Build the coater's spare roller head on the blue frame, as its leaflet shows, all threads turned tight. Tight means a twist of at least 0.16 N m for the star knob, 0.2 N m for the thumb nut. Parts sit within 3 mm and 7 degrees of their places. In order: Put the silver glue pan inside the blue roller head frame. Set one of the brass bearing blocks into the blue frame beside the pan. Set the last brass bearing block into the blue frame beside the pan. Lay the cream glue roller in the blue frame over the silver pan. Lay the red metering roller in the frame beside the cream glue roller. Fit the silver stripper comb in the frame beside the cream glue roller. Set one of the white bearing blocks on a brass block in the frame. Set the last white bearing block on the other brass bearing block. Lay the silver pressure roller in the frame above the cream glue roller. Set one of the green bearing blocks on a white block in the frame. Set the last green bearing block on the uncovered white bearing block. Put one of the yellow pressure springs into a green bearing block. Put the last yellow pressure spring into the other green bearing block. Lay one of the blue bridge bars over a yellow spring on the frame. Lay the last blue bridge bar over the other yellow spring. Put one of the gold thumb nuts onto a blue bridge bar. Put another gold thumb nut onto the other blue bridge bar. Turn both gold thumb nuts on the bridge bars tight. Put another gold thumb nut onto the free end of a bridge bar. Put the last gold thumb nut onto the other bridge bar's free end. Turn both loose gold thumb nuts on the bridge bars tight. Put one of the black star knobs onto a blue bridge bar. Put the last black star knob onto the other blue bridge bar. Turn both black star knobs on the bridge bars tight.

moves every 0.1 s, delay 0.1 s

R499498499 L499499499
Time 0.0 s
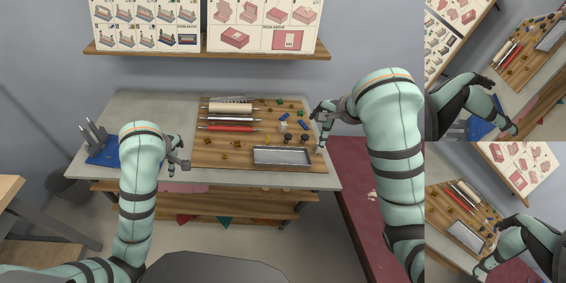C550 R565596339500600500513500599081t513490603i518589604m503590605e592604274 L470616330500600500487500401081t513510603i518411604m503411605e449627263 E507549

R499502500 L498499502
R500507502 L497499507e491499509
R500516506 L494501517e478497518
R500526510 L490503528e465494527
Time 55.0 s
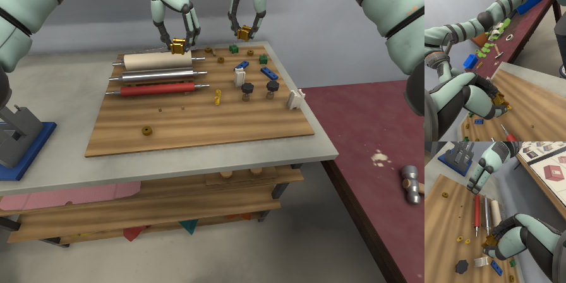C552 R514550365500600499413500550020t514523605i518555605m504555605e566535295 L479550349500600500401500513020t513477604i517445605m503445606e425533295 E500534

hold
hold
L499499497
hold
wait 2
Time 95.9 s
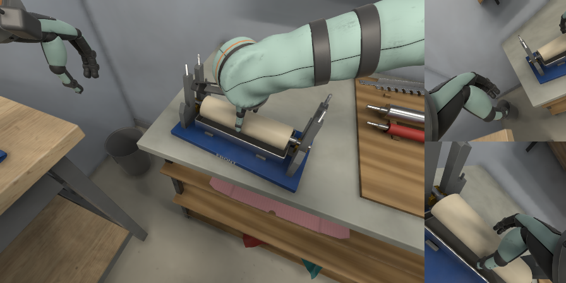C552 R516583333499600501550500587067t513500604i518579606m504578605e572514288 L442551323500600500489500401030t512482604i518439605m504439605e378519258 E500534

R501465499 L508495509502499500500
R503458498500499500500 L515496520503499500500
R506455497500498500500 L523498530504498500500
R515461495500493500500 L531498540505497500500
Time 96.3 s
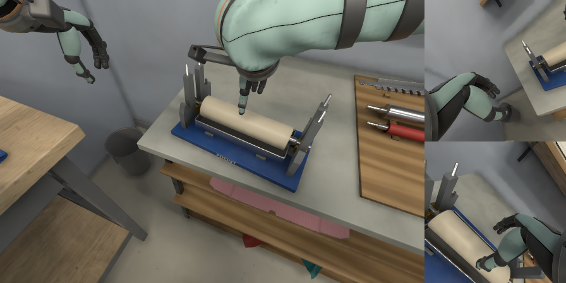C551 R517568332499600501549500587067t513500604i518579606m504578605e573507284 L447550330500600502490503401030t512482604i518439605m504439605e381519263 E500534

R526470492500487500500e537502486 L536498548507497500500
R540478488500480500500 L538498551508497500500
R550484484500475500500 L538498551508497500500
R551486482500474499500 L538498551509497500500
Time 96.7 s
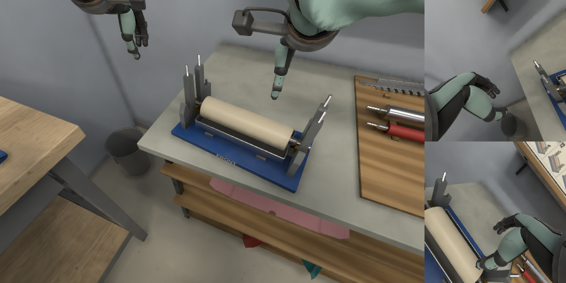C551 R530556329499600501526500596067t513500604i518579606m504578605e589507276 L462551351500599511495511401030t512482604i518439605m504439605e397519279 E500534

R547487483499475499500 L537498549509497499500
R536490487499481499500 L531498543508498499500
R524493492500487500500 L524499536506498500500
R511496495500493500500 L516499525505498500500
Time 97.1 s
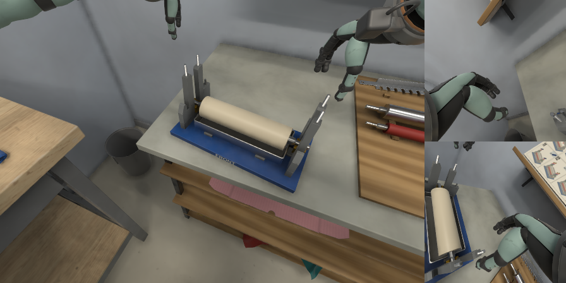C551 R548552323499600501494499600067t513500604i518579606m504578605e611515260 L476550372500598520498520402030t512482604i518439605m504439605e417523291 E500534

R503498498 L509498515
R499498499 L503498506
hold
R499498498
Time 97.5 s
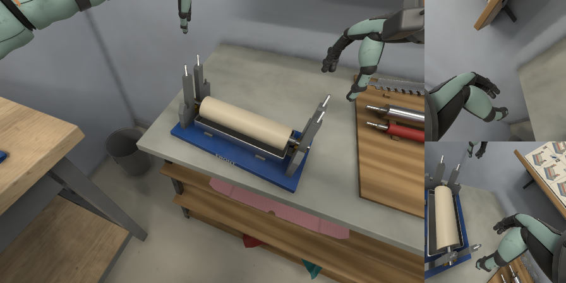C551 R550551322499600501490499599067t513500604i518579606m504578605e614517256 L480550379499597523500523403030t512482604i518439605m504439605e427525294 E500534

hold
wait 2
L498498499
R498498499
L498498498
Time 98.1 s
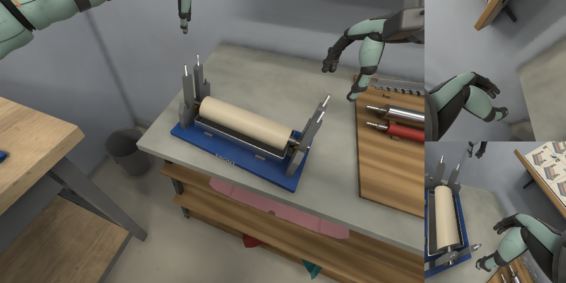C551 R550551322499600500490499600067t513500604i518579606m504578605e614517256 L480550379499597524500524403030t512482604i518439605m504439605e426525294 E500534

hold
hold
hold
B499498499
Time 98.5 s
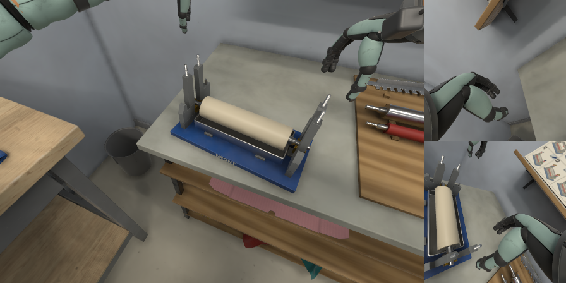C551 R550551322499600500490499600067t513500604i518579606m504578605e614516256 L480550379499597524500524403030t512482604i518439605m504439605e426525294 E500534

B497491494
R500498498500499500500 L501498498501500500500 B494481488
R504499498 L504497497 B490472481
B486463475
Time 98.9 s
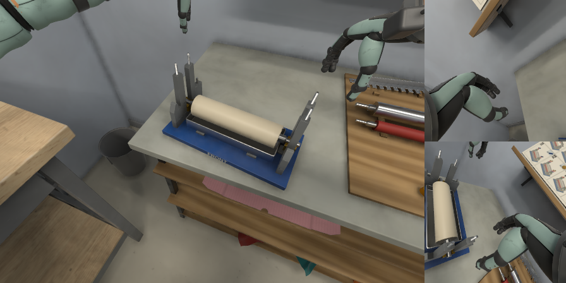C552 R550551322500600500489500599067t513500604i518579606m504578605e614516257 L480551378500597524500524403030t512482604i518439605m504439605e426525293 E500534

B484455471
B482449467
B479444463
B477441460
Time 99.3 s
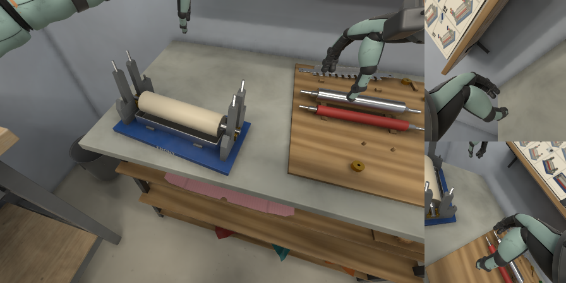C552 R550551322499600500489500599067t513500604i518579606m504578605e611516258 L480550378500597524500524403030t512482604i518439605m504439605e421525293 E500534

B477439459
B477438458
B477439459
B478441461
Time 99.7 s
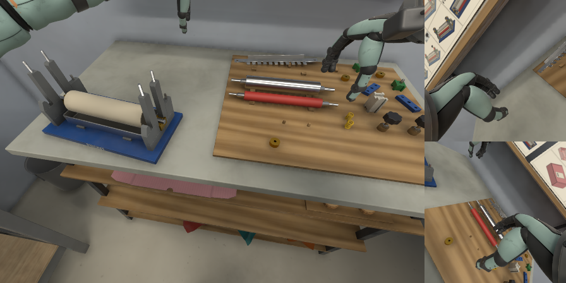C551 R550551322499600500489500599067t513500604i518579606m504578605e609516259 L480550378499597525500525403030t512482604i518439605m504439605e420525294 E500534

B480445464
B482451467
B485458471
B488466477
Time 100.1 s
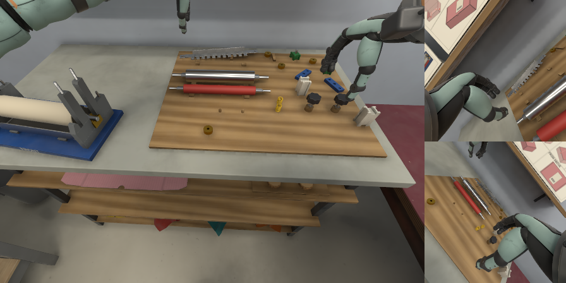C551 R549552322499600500489500599067t513500604i518579606m504578605e610516259 L479550379499597525500525403030t512482604i518439605m504439605e421525294 E500534

B491475484
B494485490
B498494496
hold
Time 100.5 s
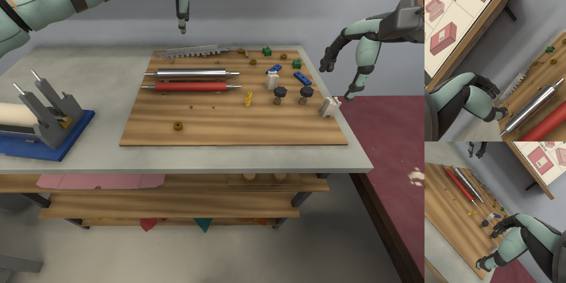C551 R549552322499600500489499599067t513500604i518579606m504578605e612516258 L479550379499597525500525403030t512482604i518439605m504439605e423526294 E500534

hold
hold
hold
L502497497
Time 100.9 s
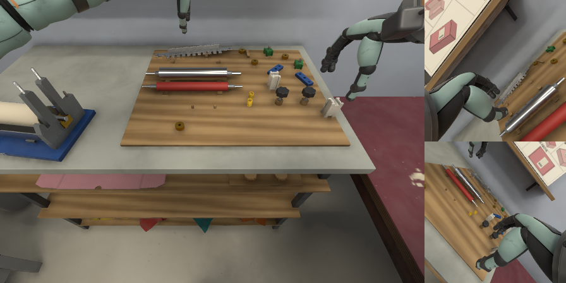C552 R550551322499600500489500599067t513500604i518579606m504578605e615516256 L480550379500597524500524403030t512482604i518439605m504439605e426525294 E500534

hold
hold
hold
hold
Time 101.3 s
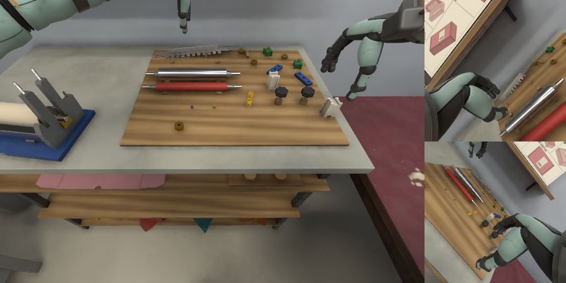C551 R550551322499600500489500599067t513500604i518579606m504578605e614517256 L480550379499597525500525403030t512482604i518439605m504439605e426525294 E500534

L499504498t500503500i500498500m500497500
L499512498
L499525499
L499537499
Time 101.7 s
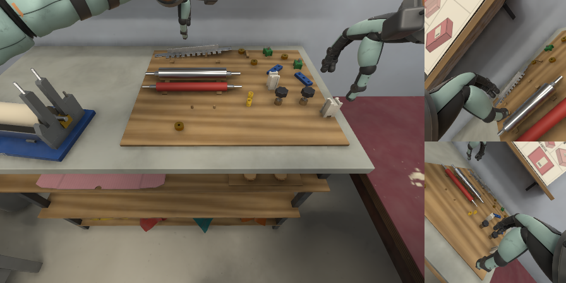C551 R550551322499600500489500599067t513500604i518579606m504578605e614517256 L480555379499597525500525403034t512484604i518437605m504437605e425527294 E500534

L499547499
L499553499
L500551499500500499500e500525504
L499544498
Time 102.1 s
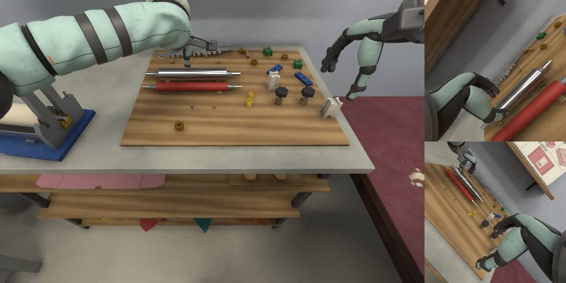C551 R550551322499600500489500599067t513500604i518579606m504578605e614516256 L480577379500597524500524403035t512485604i518437605m504436605e423537296 E500534

L499530498
L499516498
L499506498
hold
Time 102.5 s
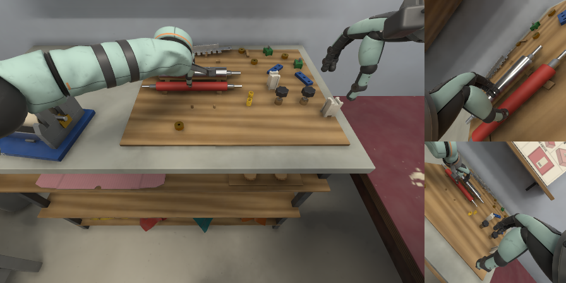C552 R550551322499600500489500599067t513500604i518579606m504578605e614516256 L480589378500597525500525403035t512485604i518437605m504436605e422543296 E500534

hold
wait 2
L500503500499500500500
L500509500
L499513500
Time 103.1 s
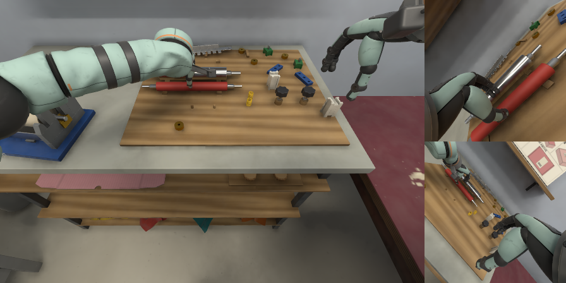C552 R550551322499600500489500599067t513500604i518579606m504578605e614516256 L480590379500597524500524403035t512485604i518437605m504436605e423544297 E500534

L498513499
L499507499
hold
L499499498
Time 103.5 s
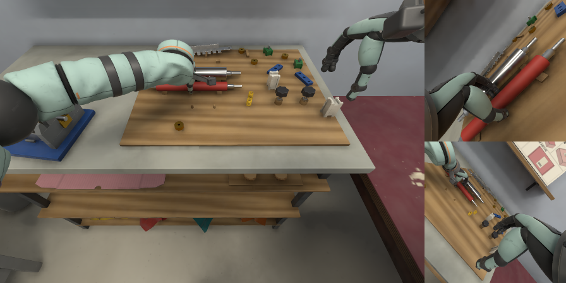C552 R550551322499600500489500599067t513500604i518579606m504578605e614516256 L480595379500597524500524403035t512485604i518437605m504436605e423547297 E500534

hold
Lt501498501i500503500m500503500
Lt501495501i500505500m500505500
Li500505500
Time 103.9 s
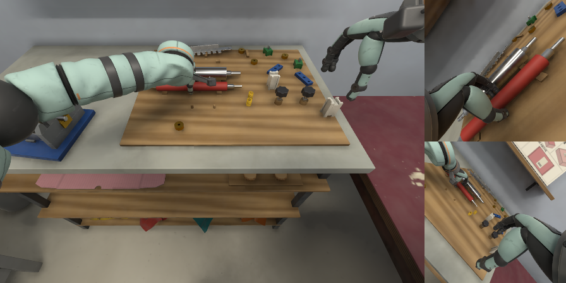C552 R550551322499600500489500599067t513500604i518579606m504578605e614516256 L480595379500597524500524403035t512484604i518437605m504437605e423547297 E500534

Lt500495500i500505500m500505500
Lt500494500i500505500m500505500
Lt500499500i500501500m500505500
Lt500496499i500503499m500501500
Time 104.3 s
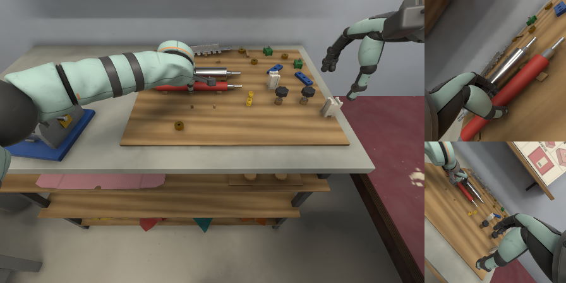C552 R550551322499600500489500599067t513500604i518579606m504578605e614516256 L480595379500597524500524403025t513480605i518442606m504442605e423547297 E500534

Lt501489497i500506498m500502499
Lt501483495i499510497m500503498
Lt501482495i499510497m500504498
Li499511497m500506498
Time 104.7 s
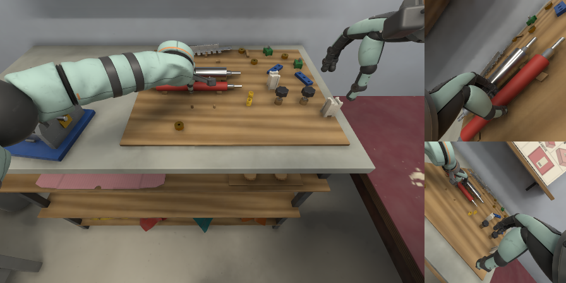C552 R550551322499600500489500599067t513500604i518579606m504578605e614516256 L480595379500597524500524403023t513479604i518443605m504443605e423547297 E500534

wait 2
L499495498t502483495i500511497
L498492497501501500500
L496487494503501499500
L492482490505502499500
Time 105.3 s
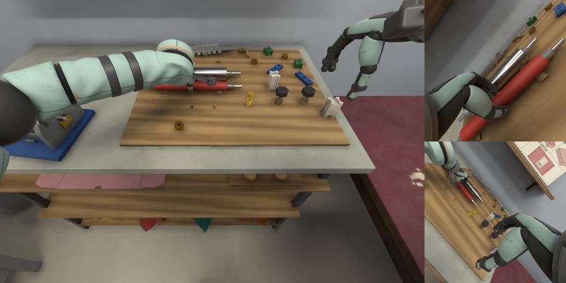C552 R550551322499600500489500599067t513500604i518579606m504578605e614516256 L480594379500597524499524403023t513479604i517444605m504443605e422547296 E500534

L487474484507504499500
L483468479509505498500e466486488
L480463475511506497500e461485483
L478459473513507497500e459487479
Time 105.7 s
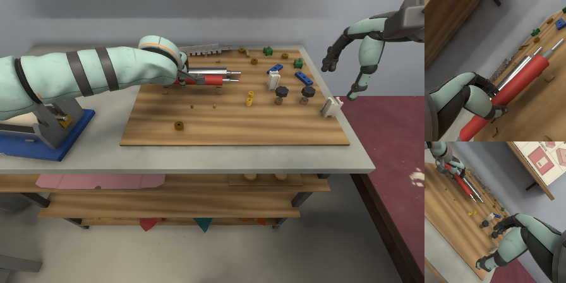C552 R550551322499600500489500599067t513500604i518579606m504578605e614516256 L475584373503594534495534406023t513479604i518444605m504443605e411542293 E500534

L476457471514507498500e461488476
L476457471514507498500e462487472
L477458472513507498500e466489471
L479461473512506499500e471492472
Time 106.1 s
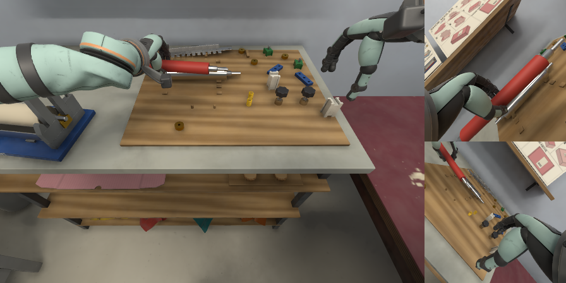C551 R550551322499600500489500599067t513500604i518579606m504578605e614517256 L465566362511584552487553416023t513479604i518444605m504443605e392536282 E500534

L482466477511505500500e476492474
L485471482510504500500
L489479487507503499500
L493487491504502499500
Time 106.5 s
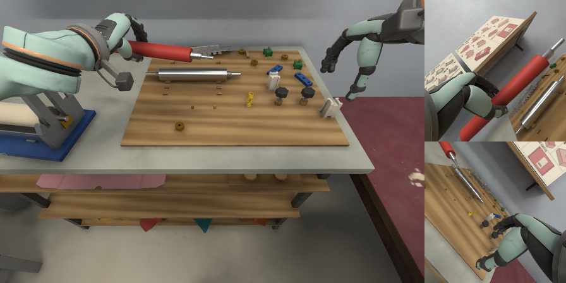C551 R550552322499600500489500599067t513500604i518579606m504578605e615517257 L457552353517574565482567428023t513479604i518444605m504443605e381532270 E500534

hold
L500497498
hold
hold
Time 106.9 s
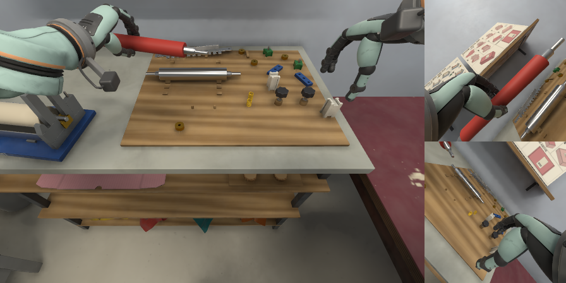C551 R550552322499600500489500599067t513500604i518579606m504578605e614517256 L456549351518572567481570431023t513479604i518444605m504443605e379532267 E500534

hold
hold
L501498499
hold
hold
L500497498
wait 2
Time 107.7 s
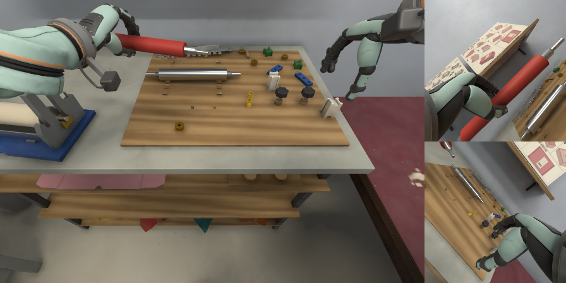C551 R550552322499600500489500599067t513500604i518579606m504578605e614517256 L456549351518572567481570431023t513479604i518444605m504443605e379532267 E500534

B499506502
B498517505
B496529508
B494540511
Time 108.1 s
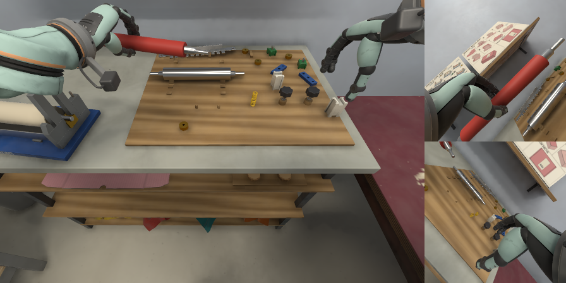C551 R549552322499600500489500599067t513500604i518579606m504578605e614517256 L455548351518572567481569431023t513479604i518444605m504443605e378532267 E500534

B493549513
B492556515
B491560517
B490562518
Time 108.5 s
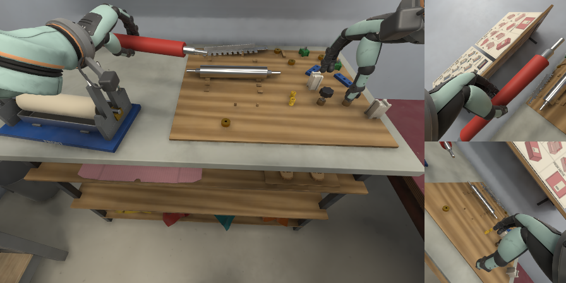C551 R550552322499600500489500599067t513500604i518579606m504578605e618516256 L456549351518572567481570431023t513479604i518444605m504443605e382532268 E500534

B490562518
B491560517
B492555516
B493548514
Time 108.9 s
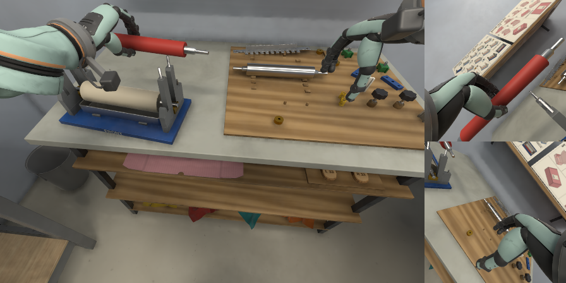C551 R550551322500600500489500599067t513500604i518579606m504578605e619517256 L456549351519572567481570431023t513479604i518444605m504443605e383532268 E500534

B494539511
B496528508
B497517505
hold
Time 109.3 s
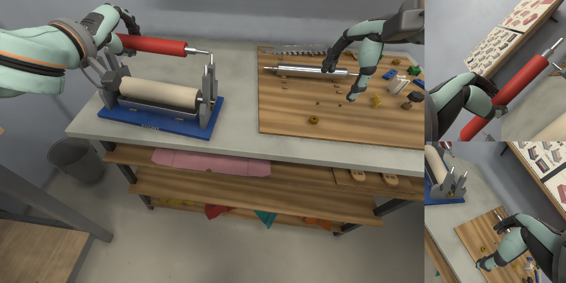C551 R551551322500600500489500599067t513500604i518579606m504578605e617517256 L457549351519572567481570431023t513479604i518444605m504443605e382532268 E500534

hold
Lt500483495m500506498
hold
hold
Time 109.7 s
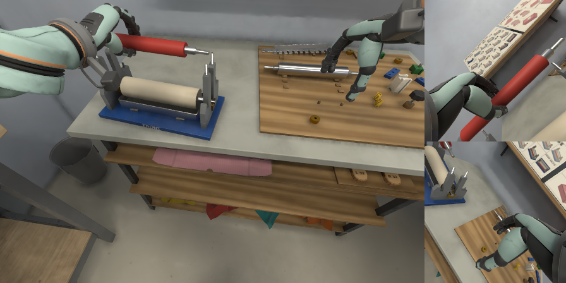C551 R550552322499600500489500599067t513500604i518579606m504578605e614517256 L456549351518572567481570431023t513479604i518444605m503443605e378532267 E500534

hold
hold
hold
L501502498
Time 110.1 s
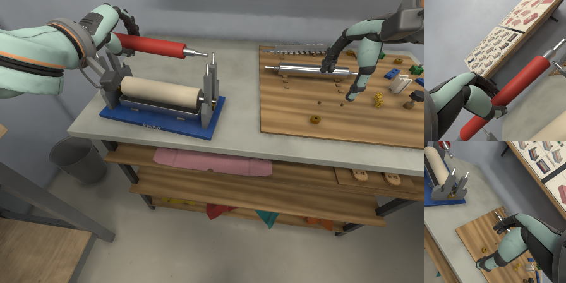C551 R550552322499600500489500599067t513500604i518579606m504578605e615517256 L456549351518572567481570431023t512479604i518444605m503443605e379532267 E500534

L501508496
L500518494500500499500
L501527493
L502536494499500499500
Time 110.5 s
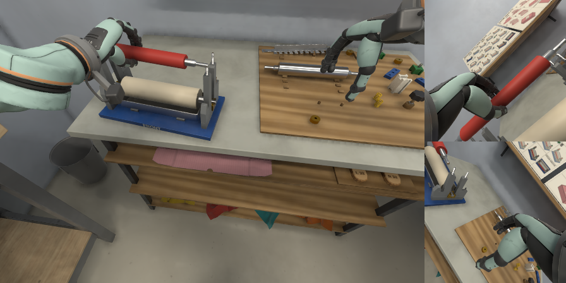C551 R550552322499600500489500599067t513500604i518579606m504578605e614517256 L456555350519572567482570431023t512479604i518444605m503443605e378534267 E500534

L503540496t502483495e502521507
L504537501500499499500
L504531505
L503520505
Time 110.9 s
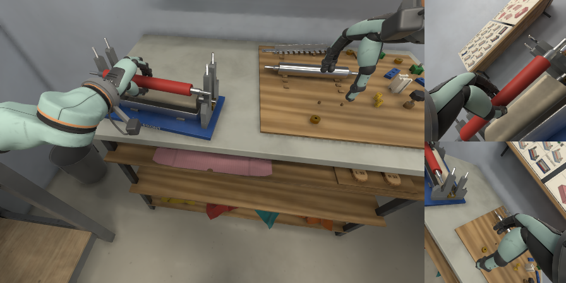C551 R550552322499600500489500599067t513500604i518579606m504578605e614517256 L458573349519572567483570430023t512479604i518444605m503443605e379544270 E500534

L502509503
hold
hold
hold
L500498499
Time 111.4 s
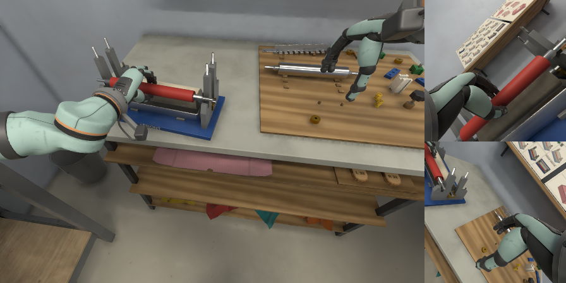C551 R550551322499600500489500599067t513500604i518579606m504578605e614517256 L458577351519572567483570430023t512479604i518444605m503443605e380548272 E500534

hold
L500499499
L499501500500501500500
L499505500t503483495
L500509499
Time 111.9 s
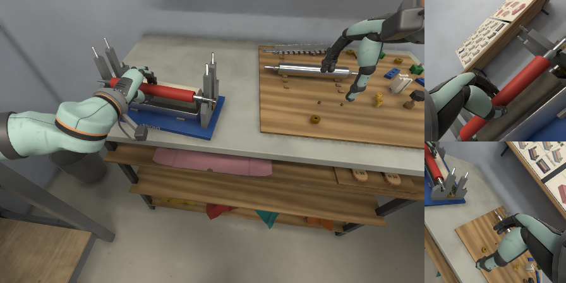C551 R550552322499600500489500599067t513500604i518579606m504578605e614517256 L458578351520572567483569430023t512479604i518444605m503443605e380549272 E500534

L500510499
L500509499
L500504499
hold
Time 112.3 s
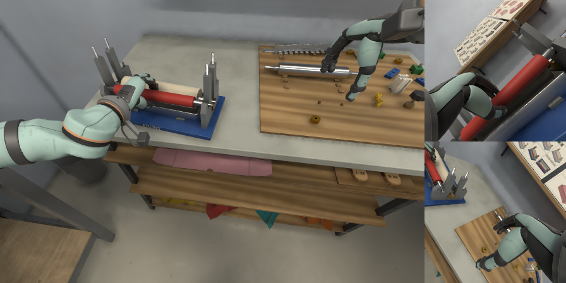C551 R550552322499600500489500599067t513500604i518579606m504578605e614517256 L458583352520572567483569430023t513479604i518444605m503444605e380552272 E500534

L500498498
hold
Lt502487497i500507498m500504498
Lt501496499i500503499m500502499
Lt500501500i500499500m500499500
Lt500501500i500499500m500499500
Lt500502500i500498500m500498500
Lt500502500i500498500m500498500
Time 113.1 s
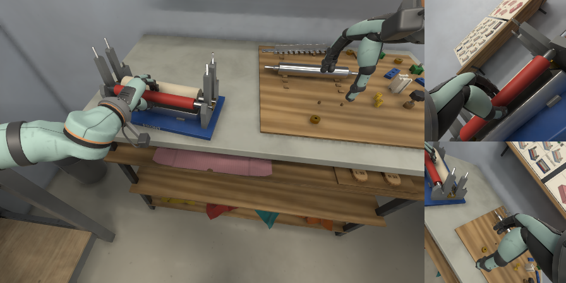C551 R550552322499600500489500599067t513500604i518579606m504578605e614517256 L458583352520572567483569430026t512481605i518443605m503442605e380552272 E500534

Lt500505500i500495500m500495500
Lt500504500
Li500496500
hold
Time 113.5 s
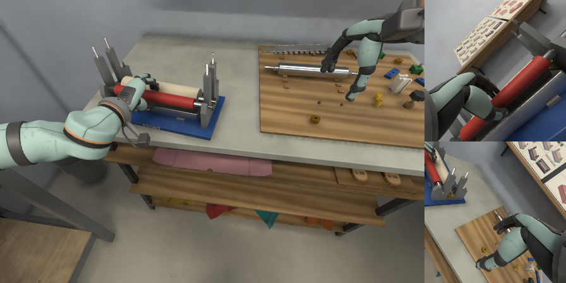C551 R550552322499600500489500599067t513500604i518579606m504578605e614517257 L458583352520572567483569430034t512485605i518438605m503438605e380552272 E500534

Lt501500500
R500496500 L499496497499500500500
R501495502 L498493494498499500500e499491499
R502496511500500499500 L495487490494499501500
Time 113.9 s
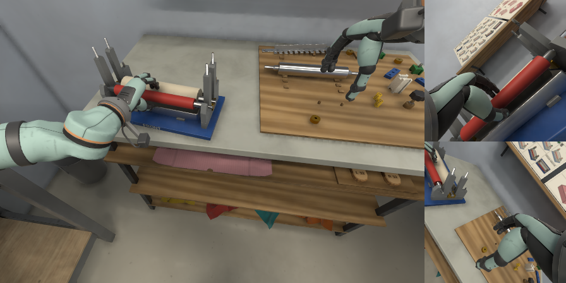C551 R550551323499600500489500599067t513500604i518579606m504578605e614517257 L458583351520572566483569430036t513485604i518436605m503437605e380552272 E500534

R504498521500501498500 L491480485489498503500
R506501529500501497500 L487471478482496504500
R507501533501500497500 L483463471476495505500
R506501526501500498500 L480457465472495506500
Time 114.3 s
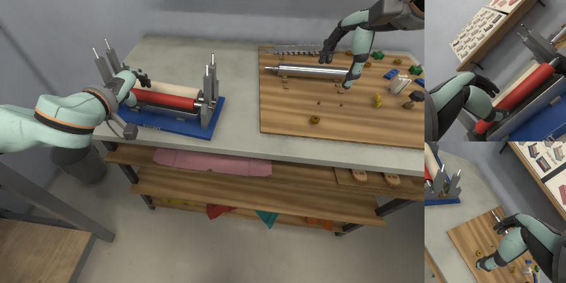C551 R552551332502600499490501599067t513500604i518579606m504578605e611517262 L454576345515583554483556419036t513485604i518436605m503437605e378540268 E500534

R504500515501500498500 L479455463471495507500
R502498506 L482458466473495506500
L485466472477496505500
L490476481484498504500
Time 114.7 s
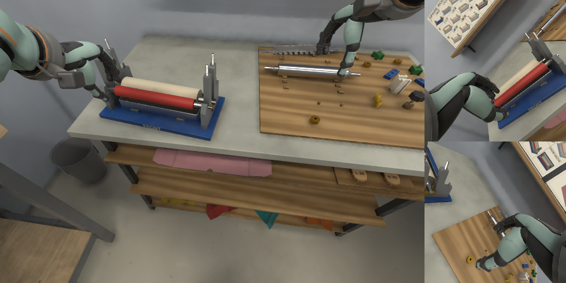C551 R554552340505600500490501599067t513500604i518579606m504578605e609518266 L445559329504598517488517402036t513485605i518436605m503437605e376523259 E500534

L494485489490499502500
R500499499 L497492494495499501500
hold
hold
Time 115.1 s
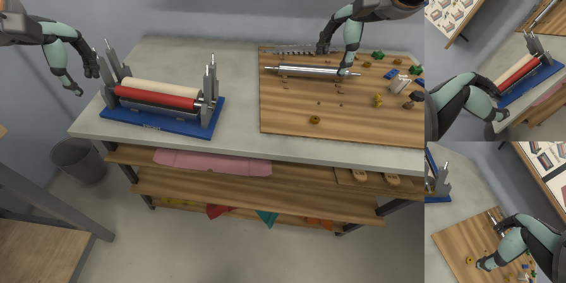C551 R554552340505600500490500599067t513500604i518579606m504578605e609518266 L442552323501600500489500401036t513485605i518436605m503437605e377519257 E500534

hold
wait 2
B506500498
B515500496
L500500502 B526500493
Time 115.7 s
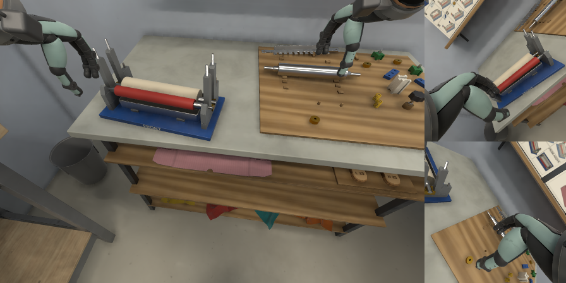C551 R554552340505600501490500599067t513500604i518579606m504578605e609518267 L442552323500600500490500401036t513485605i518436605m503437605e378519259 E500534

B536501490
B544501487
B550500486
B555500485
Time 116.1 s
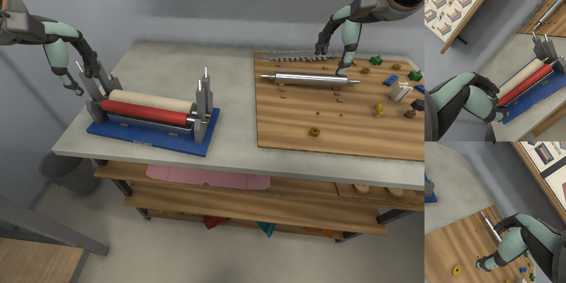C551 R554552341505600500490500599067t513500604i518579606m504578605e609518267 L442552324500600500490500401036t513485605i518436605m503437605e378519259 E500534

B557500484
B557500483
B556500484
B552500485
